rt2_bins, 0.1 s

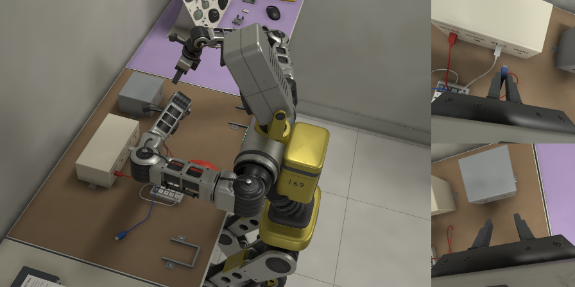R 455 -360 157, 36 0 -93, 0 -100 0, 47. L 443 -83 97, 44 2 -90, 6 -100 1, 12. Base. Camera -59 1112 1410, 16 -68 -72, -95 -30 7

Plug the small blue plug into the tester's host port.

0 128 128 128 128 128 128 147 135 122 119 129 128 126 255 128 128 128
